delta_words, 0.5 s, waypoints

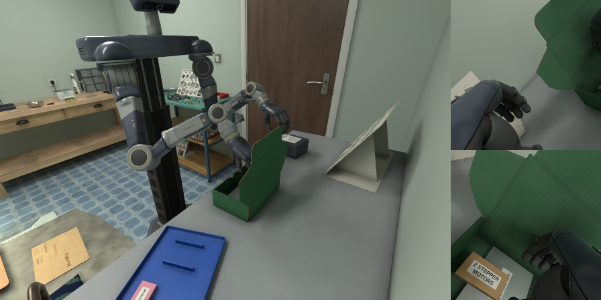R 66 418 655, 1 100 0, 80 -1 -60, 55, tips 15 12 124, 21 82 126, 4 82 125, -13 83 122, -28 85 110. L 203 348 856, 17 94 -30, -46 35 82, 47, tips 15 -16 124, 21 -78 125, 4 -78 126, -12 -78 121, -27 -80 109. Base. Camera 1305, -2 44 90, 100 5 0

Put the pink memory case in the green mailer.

R left 124 up 17 near 141 ccw 6 open 1t500499500i500500500m500500500r500500500l500500500 L left 1 near 1 tipaway 0 close 1t500500500i500500500m500500500r500500500l500500500 B500500500
